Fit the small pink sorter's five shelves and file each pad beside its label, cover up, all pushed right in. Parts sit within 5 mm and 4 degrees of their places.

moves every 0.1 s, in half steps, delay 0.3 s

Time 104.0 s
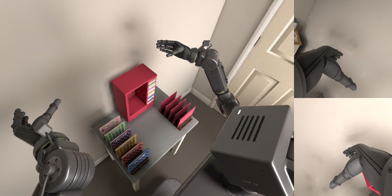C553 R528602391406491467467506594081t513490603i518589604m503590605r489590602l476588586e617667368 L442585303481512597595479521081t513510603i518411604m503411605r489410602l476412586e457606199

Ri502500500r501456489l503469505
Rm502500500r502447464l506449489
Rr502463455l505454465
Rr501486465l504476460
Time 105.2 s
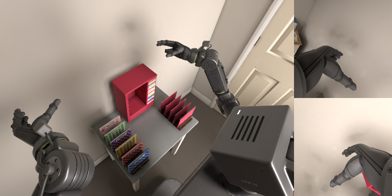C553 R528604391406492467467505594076t513494604i520581606m505584605r491534556l482533551e618668368 L441585303481512597595479521081t513510603i518411604m503411605r489410602l476412586e457606199

R557616504527492455500t500511500i500489500m500488500
R561632504530492448500t500511500i500495500m500489500
R566642503534490443500t500504500i500496500m500495500
R569650505537490437500t500503500m500497500
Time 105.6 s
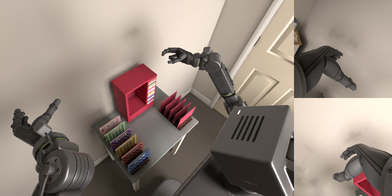C553 R534617392407510465465502594046t513509605i520566606m505569605r491534555l482533550e627668364 L442585303481512597595479521081t513510603i518411604m503411605r489410602l476412586e457606199

R570654503541488432500t500500499
R571658501542488429500t500508499i500495499m500495499r500500499l501500499
R572658499544488425500t500502500i500499500m500499500r500499500l501500500
R572660497545488423500t500506499i500497499m500497499
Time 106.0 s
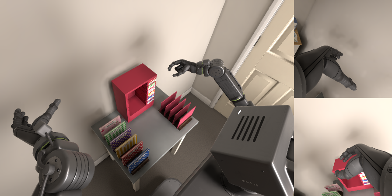C553 R544640394417543466460496592033t513515605i520561606m505562605r491534555l482533550e640668356 L442585303481512597595479521081t513510603i518411604m503411605r489410602l476412586e457606199

R571660497545488421500t500498500i500502500m500502500r500500501
R571662495545488423500
R570662492545488423500
R569660490544488425500
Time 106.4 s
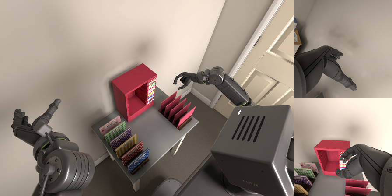C553 R556666394442578477452491587025t513520604i520558605m505559605r491533555l482533550e650667349 L442585303481512597595479521081t513510603i518411604m503411605r489410602l476412586e457606200

R568656487544488425500
R565650484541488428500
R561642482538488434500
R556628484535490441500
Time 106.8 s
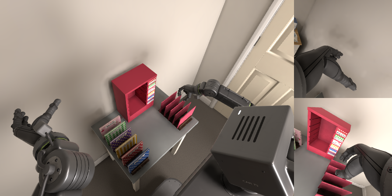C553 R568692394480598496443492582030t513518604i520560605m505561605r492534556l482533550e655666343 L442585303481512597595479521081t513510603i518411604m503411605r489410602l476412586e457606200

R550612484532490448500
R541592484526492457500
R531572487521494465500
R521544491514496477500
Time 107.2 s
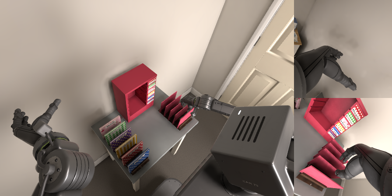C553 R578714393514598516436497577030t513518604i520560605m505561605r492534556l482533550e657668339 L442585303481512597595479521081t513510603i518411604m503411605r489410602l476412586e457606200

hold
R505508498
hold
hold
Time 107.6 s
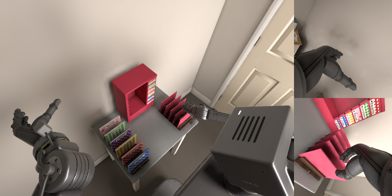C553 R584725392530591527434500575030t513518604i520560605m505561605r492534556l482533550e655672335 L442585303481512597595479521081t513510603i518411604m503411605r489410602l476412586e457606200

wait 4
R503498499
hold
hold
hold
R498512499501500498500t500504500i500496500m500496500
R494528500
R492546499i500496500m500496500
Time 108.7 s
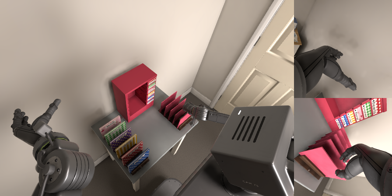C553 R584726392531591528433500575030t513518604i520560605m505561605r492534556l482533550e655673335 L441585303481512597595479521081t513510603i518411604m503411605r489410602l476412586e457606200

R494556500t500503500i500496500m500496500
R498554499t500503500i500496500m500496500
R498544499i500496500m500496500
R501530498t500503500i500496500m500496500
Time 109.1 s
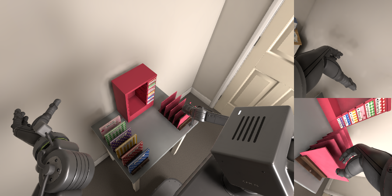C553 R583730392532590528434500575022t513522604i520556605m505557605r492534556l482533550e654675334 L441585303481512597595479521081t513510603i518411604m503411605r489410602l476412586e457606200

Rt500503500i500496500m500496500
R503508499t500503500i500496500m500496500
Rt500503500i500495500m500496500
Rt499503500i500495500m500496500
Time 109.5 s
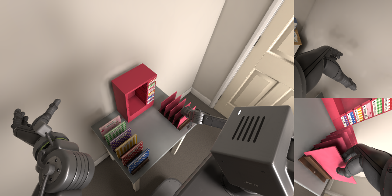C553 R583737392532590528433500575014t513525604i520551605m505552605r492534556l482533550e651679332 L441585303481512597595479521081t513510603i518411604m503411605r489410602l476412586e457606200

Rt499503500i500495500m500495500
Rt500504500i500495500m500495500
Rt500504500m500496500
Rt500501500i500498499m500500499
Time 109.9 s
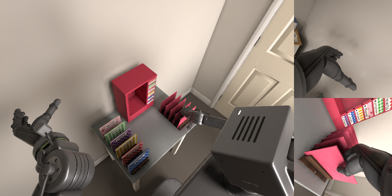C553 R583738392532590528433500575006t513528604i520546605m505547605r492534556l482533550e651679332 L441585303481512597595479521081t513510603i518411604m503411605r489410602l476412586e457606200

Rt501512496i498494497m499495497r500500498l500500499
Rt503523489i497489494m499490494l500500498
Rt504530484i496485492m499487492r500500497
Rl501500498
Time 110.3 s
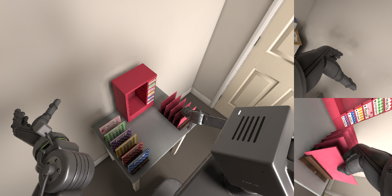C553 R583738392532590528433500575002t512529605i520543606m505544605r492534556l482533550e651679332 L441585303481512597595479521081t513510603i518411604m503411605r489410602l476412586e457606200

Ri495484493m498487492r500500498l501500498
Rr500500498l501499497
hold
Ri495484492
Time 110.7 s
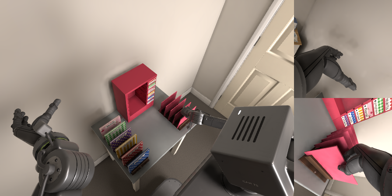C553 R583738392532591528433500575000t512532604i519543605m505543604r492534553l482533548e651679332 L441585303481512597595479521081t513510603i518411604m503411605r489410602l476412586e457606200

hold
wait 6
R499484497
R498468495
R493446491
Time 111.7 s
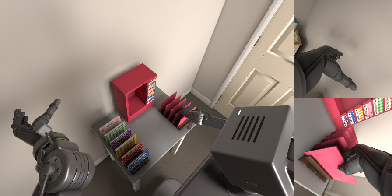C553 R583738392532591528433500575000t513532604i521542605m505543604r492534551l483532545e651679332 L441585303481512597595479521081t513510603i518411604m503411605r489410602l476412586e457606200

R488430486503500497500e509480519
R484418476513490484500
R479412467525478465500
R476414458542464441500e478518506
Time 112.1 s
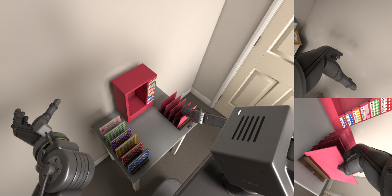C553 R582733391532590528433500575000t513532604i521542605m505543604r492534551l483532545e652678333 L441585303481512597595479521081t513510603i518411604m503411605r489410602l476412586e457606200

R472420454553454424500e455570447
R466432451559448414500e442592409
R459440453563446411500e440590393
R451454456563444409500e445572397
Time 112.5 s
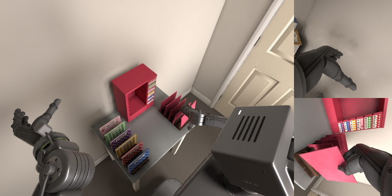C553 R579720387543578545425503566000t512532604i520542605m505543604r492534551l483532545e652676336 L442585303481512597595479521081t513510603i518411604m503411605r489410602l476412586e457606200

R442466461565442410500e455554404
R435484469566440413500e468536420
R428500475567436415500e487514464
R423518483567428422500e505494513
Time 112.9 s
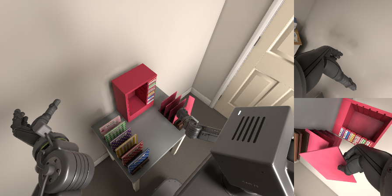C553 R573709381551534579414523546000t512532604i521542605m505543604r492534551l483532545e644689322 L441585303481512597595479521081t513510603i518411604m503411605r489410602l476412586e457606200

R419536492565420427500e516480556
R416552504561412432500e519470586
R417566513554406432500
R419578523546402430500
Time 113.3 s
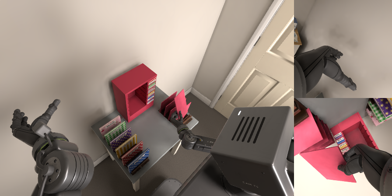C553 R561707378525484596417547529000t512532604i521542605m505543604r492534551l483532545e640693314 L441585303481512597595479521081t513510603i518411604m503411605r489410602l476412586e457606200

R423588529539402425500
R432594535531406420500
R441596538525412413500
R447592539520424411500
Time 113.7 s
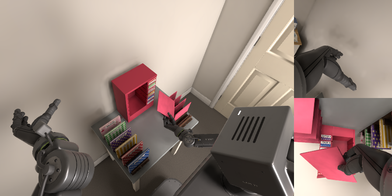C553 R545716380468457584429570508000t512532604i521542605m505543604r492534551l483532545e642689327 L441585303481512597595479521081t513510603i518411604m503411605r489410602l476412586e457606200

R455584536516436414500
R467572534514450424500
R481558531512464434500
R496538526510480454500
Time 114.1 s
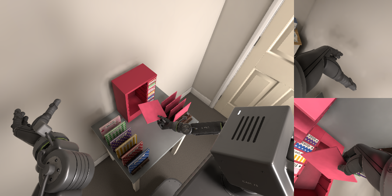C553 R533731383419473552466594496000t512532604i521542605m505543604r492534551l483532545e638683344 L442585303481512597595479522081t513510603i518411604m503411605r489410602l476412586e457606200

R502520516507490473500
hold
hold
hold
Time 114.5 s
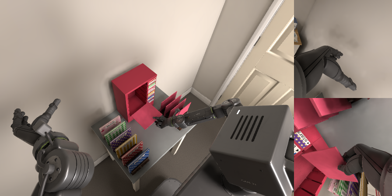C553 R528741387406499534498600499000t512532604i521542605m505543604r492534551l483532545e626671363 L441586304481512597595479522081t513510603i518411604m503411605r489410602l476412586e457606200

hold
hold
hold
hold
